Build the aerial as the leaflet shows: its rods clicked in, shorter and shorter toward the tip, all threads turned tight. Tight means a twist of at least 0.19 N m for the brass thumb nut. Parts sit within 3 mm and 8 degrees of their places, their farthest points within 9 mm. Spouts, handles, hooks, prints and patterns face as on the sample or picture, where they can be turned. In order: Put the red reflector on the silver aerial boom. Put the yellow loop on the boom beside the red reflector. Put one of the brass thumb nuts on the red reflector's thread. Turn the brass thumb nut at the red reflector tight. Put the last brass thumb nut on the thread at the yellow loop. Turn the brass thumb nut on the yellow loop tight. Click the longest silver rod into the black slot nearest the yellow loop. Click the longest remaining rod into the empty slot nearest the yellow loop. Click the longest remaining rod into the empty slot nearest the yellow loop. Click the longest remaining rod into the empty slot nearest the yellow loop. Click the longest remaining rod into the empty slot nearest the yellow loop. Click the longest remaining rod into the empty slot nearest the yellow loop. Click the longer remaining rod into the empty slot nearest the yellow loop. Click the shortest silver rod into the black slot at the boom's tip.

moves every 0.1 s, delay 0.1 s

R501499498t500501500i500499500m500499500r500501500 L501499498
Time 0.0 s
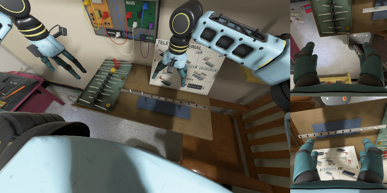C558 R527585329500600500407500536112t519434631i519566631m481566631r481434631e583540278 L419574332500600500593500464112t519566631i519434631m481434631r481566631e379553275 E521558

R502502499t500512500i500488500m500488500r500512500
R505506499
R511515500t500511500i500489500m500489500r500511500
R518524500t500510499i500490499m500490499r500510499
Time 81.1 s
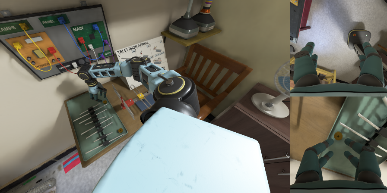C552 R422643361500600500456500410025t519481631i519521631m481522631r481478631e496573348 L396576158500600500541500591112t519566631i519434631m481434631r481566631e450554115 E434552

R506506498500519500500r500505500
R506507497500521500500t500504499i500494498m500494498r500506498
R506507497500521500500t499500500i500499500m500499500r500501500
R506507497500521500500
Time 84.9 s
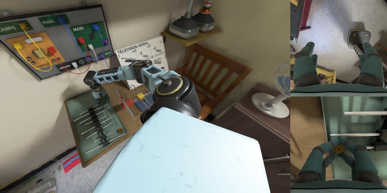C552 R426651359500600500418500443000t519496631i519507631m481506630r481494630e499577348 L396576158500600500541500591112t519566631i519434631m481434631r481566631e450554114 E434552

R504437493500508499500
R512429491500514500500
R521427491500521500500
R531430491500527500500
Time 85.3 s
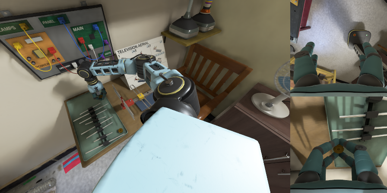C552 R426633357500600500414500449000t519496631i519507631m481506630r481494630e503571351 L396576158500600500541500591112t519566631i519434631m481434631r481566631e450554114 E434552

R538435491499531499500e533475511
R544443491499534499500
R547450492499536499500
R550457492499538499500
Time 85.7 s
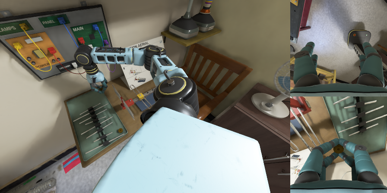C552 R436613354499600500403499478000t519496631i519507631m481506630r481494630e513563355 L396576158500600500541500591112t519566631i519434631m481434631r481566631e450554115 E434552

R552464492499539499500
R553471493499540499500
R553478493499540499500
R553487492499540499500
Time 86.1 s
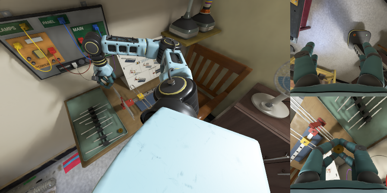C552 R451600352499600500402499518000t519496631i519507631m481506630r481494630e528557356 L396576158500600500541500591112t519566631i519434631m481434631r481566631e450554115 E434552

R553497491499540499500
R550510490499539499500
R545523490499537499500
R535537490499532499500
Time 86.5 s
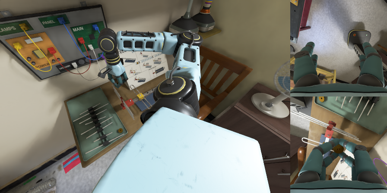C552 R467598349499600500418499558000t519496631i519507631m481506630r481494630e544549352 L396576158500600500541500591112t519566631i519434631m481434631r481566631e450554115 E434552

R526547490500525500500e520492489
R515548491500517500500
R507544492500510500500
R503534494
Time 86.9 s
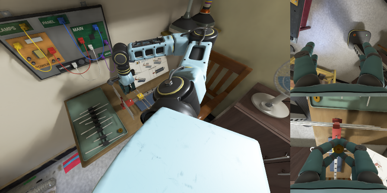C552 R476611347500600500439500579000t519496631i519507631m481506630r481494630e552545348 L396576158500600500541500591112t519566631i519434631m481434631r481566631e449554115 E434552

R500525495
R500515497
hold
hold
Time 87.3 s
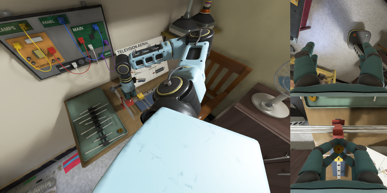C552 R477621345500600500443500582000t519496631i519507631m481506630r481494630e550546349 L396576158500600500541500591112t519566631i519434631m481434631r481566631e449554115 E434552

hold
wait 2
R501501500
R501503500
R501505500
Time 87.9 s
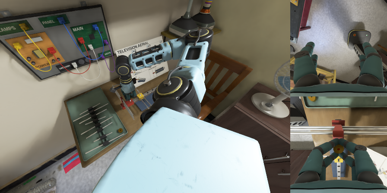C552 R476621345500600500443500582000t519496631i519507631m481506630r481494630e550547349 L396576158500600500541500591112t519566631i519434631m481434631r481566631e449554115 E434552

R501506500
R501507500
R501507499
R501507499
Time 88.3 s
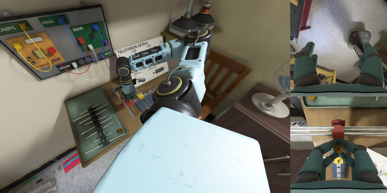C552 R477623345500600500443500582000t519496631i519507631m481506630r481494630e550547349 L396576158500600500541500591112t519566631i519434631m481434631r481566631e449554115 E434552

R501507499
R501506500
R501506500
R501505500
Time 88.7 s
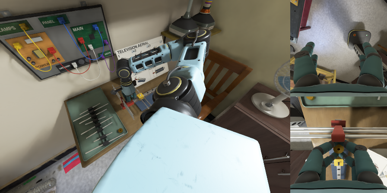C552 R477626345500600500443500582000t519496631i519507631m481506630r481494630e549547349 L396576158500600500541500591112t519566631i519434631m481434631r481566631e449554115 E434552

R501504499
hold
hold
R501500500r500513494
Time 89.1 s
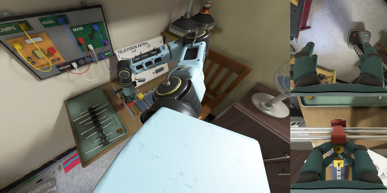C552 R477627345500600500443500582000t519496631i519507631m481506630r481494630e549548350 L396576158500600500541500591112t519566631i519434631m481434631r481566631e449554115 E434552

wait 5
Rt499509495i500485492m500489494r500512494
R500500500499500501500t499500498i500495496m500498497r500503497
Rt499488500i500509499m500510500r500490500
Rt500483501i500515500m500516501r500485501
R501500499500500500500t500484501i500515501m500517502r500484501
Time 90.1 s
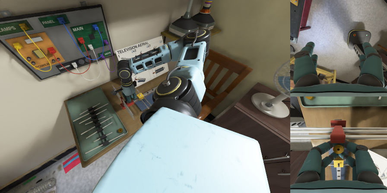C552 R476627345500600499443500582003t519490630i519509630m481509629r481491630e549547349 L396576158500600500541500591112t519566631i519434631m481434631r481566631e449554115 E434552

Rr500488501
Rt500497500m500504500r500495500
Rr500499500
R501498500m500499500
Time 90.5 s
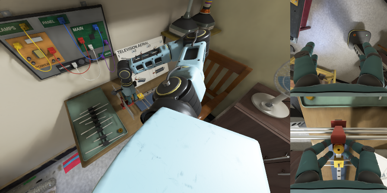C552 R477627345500600499443500582028t519477631i519522631m481523631r481477631e549547349 L396576158500600500541500591112t519566631i519434631m481434631r481566631e449554115 E434552

R504492498
R506487496
R509490496
R513497498
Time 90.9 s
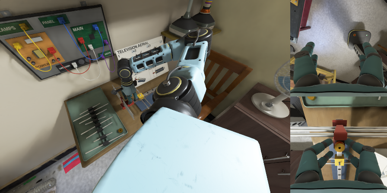C552 R477625344500600500443500582029t519478631i519522631m481522631r481477631e550547349 L396576158500600500541500591112t519566631i519434631m481434631r481566631e449554115 E434552

R518502505
R523502511
R525498510i500498500
R523495508i500495499
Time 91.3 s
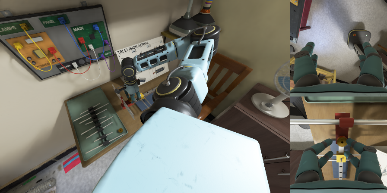C552 R482624346499600500443500582033t519478631i519527632m481522631r481478631e554543347 L396576158500600500541500591112t519566631i519434631m481434631r481566631e450554115 E434552

R508495517i500493499
R491497526i500493499
R484502520i500498500
R484506505
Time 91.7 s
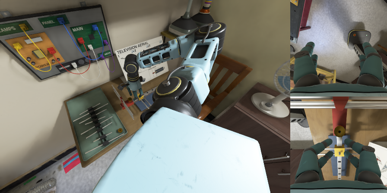C552 R484623351499600499443500582027t519478631i519521631m481522631r481478631e556541345 L396576158500600500541500591112t519566631i519434631m481434631r481566631e449554115 E434552

R484506491i500501500
R481503484i500501500
R478498486
R479496490t501503500
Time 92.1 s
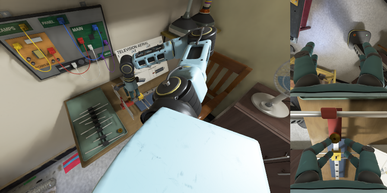C552 R479624350500600499442501582029t518476631i519521631m481522631r481478631e551545348 L396576158500600500541500591112t519566631i519434631m481434631r481566631e449554115 E434552

R493496484
R510498475
R518501480
R517505493
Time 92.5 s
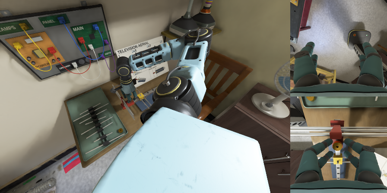C552 R477623344500600499443500582027t519479631i519521631m481522631r481478631e550546349 L396576158500600500541500591112t519566631i519434631m481434631r481566631e450554114 E434552

R518505508t500499500
R520503515
R524499513
R523497510
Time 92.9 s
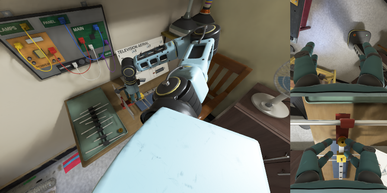C552 R482624346499600500442500582028t519478631i519523631m481522631r481478631e554543347 L396577158500600500541500591112t519566631i519434631m481434631r481566631e450554115 E434552

R508497518
R492498527
R484502520
R485506505
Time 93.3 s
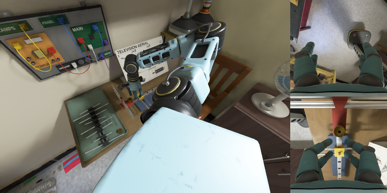C552 R484623351499600499443500582028t519478631i519522631m481522631r481478631e556541345 L396576158500600500541500591112t519566631i519434631m481434631r481566631e449554115 E434552

R484506491
R481503484
R478498486t500501500
R479496490
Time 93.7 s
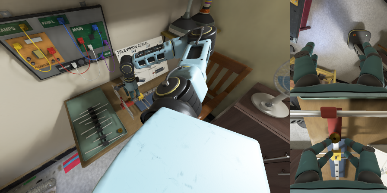C552 R479624350500600499442501582030t518476631i519522631m481522631r481478631e551544348 L396576158500600500541500591112t519566631i519434631m481434631r481566631e448554115 E434552

R493496483t501503500
R510498474
R517501479t500501500
R517505494
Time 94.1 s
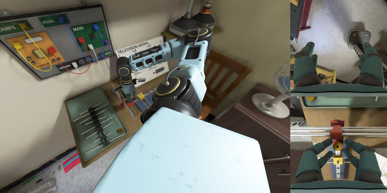C552 R478624344500600499443500582027t519478631i519522631m481522631r481478631e550546349 L396576158500600500541500591112t519566631i519434631m481434631r481566631e450554114 E434552

R518505508e513494492
R520503516
R524500513t500499500
R523497510
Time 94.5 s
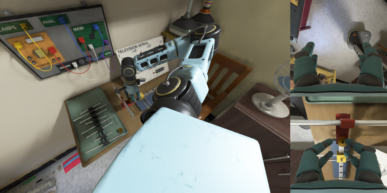C552 R482623346499600500442499582028t518479631i519522631m481522631r481478631e554543347 L396576158500600500541500591112t519566631i519434631m481434631r481566631e450554115 E434552

R508497518
R492498527
R484502520
R485506505
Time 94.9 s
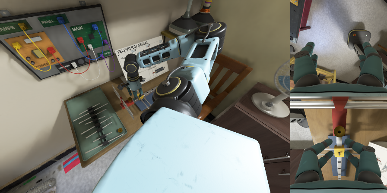C552 R484623351499600499443500582028t519478631i519522631m481522631r481478631e556541344 L396575158500600500541500591112t519566631i519434631m481434631r481566631e449554115 E434552

R484506491
R481503484
R478498486t501501500
R479496490
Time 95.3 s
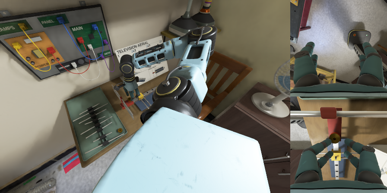C552 R478624350500600499442501582030t518475631i519522631m481522631r481478631e551544348 L396575158500600500541500591112t519566631i519434631m481434631r481566631e448554115 E434552

R493496484t501504499
R510497474
R518501479t500501500
R518505493
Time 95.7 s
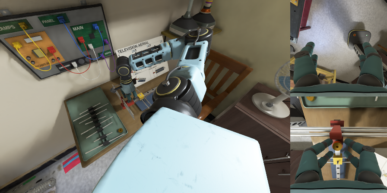C552 R477623344500600499443500582027t519479631i519522631m481522631r481478631e550546348 L396576158500600500541500591112t519566631i519434631m481434631r481566631e450554114 E434552

R518506508
R520504516
R524500514
R523498510
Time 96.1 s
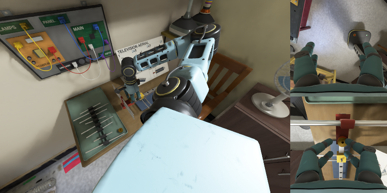C552 R482623346499600500442499582028t519479631i519523631m481522631r481478631e554542347 L396576158500600500541500591112t519566631i519434631m481434631r481566631e450554115 E434552

R508497518
R492498527
R484502520
R485506505
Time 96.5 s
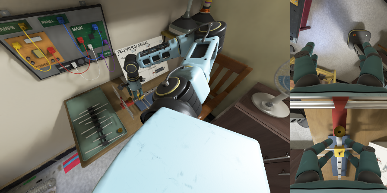C552 R484623351499600499443500582027t519479631i519522631m481522631r481478631e555540345 L396575158500600500541500591112t519566631i519434631m481434631r481566631e449554115 E434552

R484506491
R482502484
R478498486
R479496490t501501500
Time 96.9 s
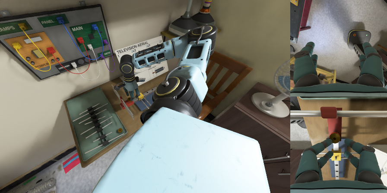C552 R478624350500600499442501582029t518477631i519522631m481522631r481478631e551544348 L396575158500600500541500591112t519566631i519434631m481434631r481566631e448554115 E434552

R493497484
R510498474t500501500
R518502479
R517505493
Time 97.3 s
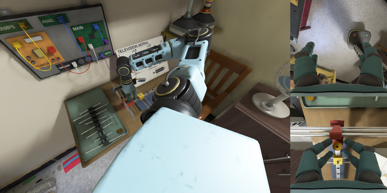C552 R478623344500600499443500582027t519478631i519522631m481522631r481478631e550546348 L396576158500600500541500591112t519566631i519434631m481434631r481566631e450554114 E434552

R517505508
R520503516
R524500514e517487488
R525497508e518488487
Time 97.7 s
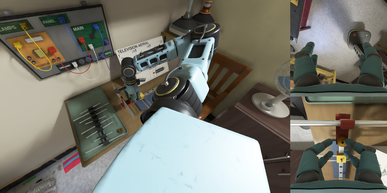C552 R482624346499600500442499582029t519478631i519523631m481522631r481478631e554542347 L396576158500600500541500591112t519566631i519434631m481434631r481566631e450554115 E434552

R519497503
hold
hold
hold
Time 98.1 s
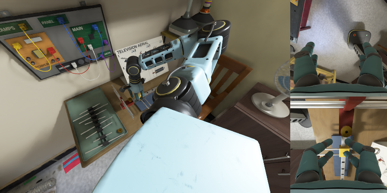C552 R487623347499600499443500582027t519478631i519522631m481522631r481478631e558539343 L396576158500600500541500591112t519566631i519434631m481434631r481566631e449554115 E434552

hold
hold
R491500515
R481501526
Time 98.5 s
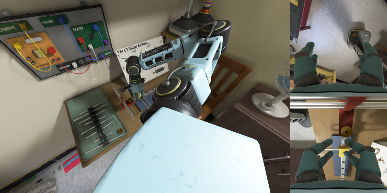C552 R487623347500600499443500582027t519478631i519522631m481522631r481478631e558539343 L396576158500600500541500591112t519566631i519434631m481434631r481566631e449554115 E434552

R480504521
R484507506
R484506491
R481502484
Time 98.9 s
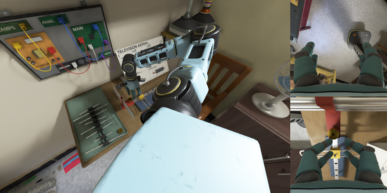C552 R482625352500600499443501582027t518478631i519522631m481522631r481478631e554543346 L396576158500600500541500591112t519566631i519434631m481434631r481566631e449554114 E434552

R477498486t501500500
R478496490
R493497483
R511498474
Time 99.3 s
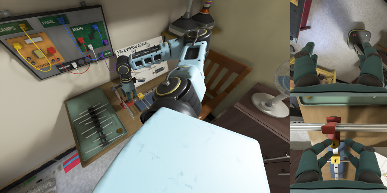C552 R475624348500600499442501582028t519478631i519522631m481522631r481478631e549547349 L396576158500600500541500591112t519566631i519434631m481434631r481566631e449554115 E434552

R518502479
R518505493
R517505508
R520503516
